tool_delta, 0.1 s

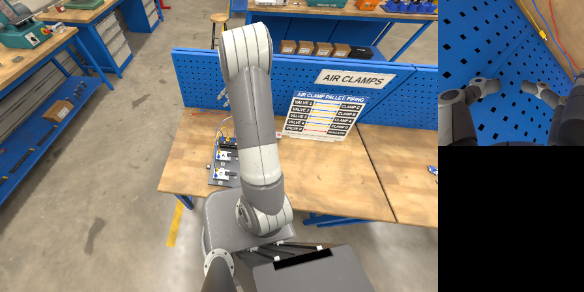R 114 643 808, 14 72 68, -77 51 -38, 34, tips 0 -30 158, 30 123 158, 0 28 160, -30 125 157. Base. Camera 890, 0 85 52, 100 0 0

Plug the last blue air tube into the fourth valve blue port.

R522495514493499505501t500500500i500502499m500500500r500500500 B500500500
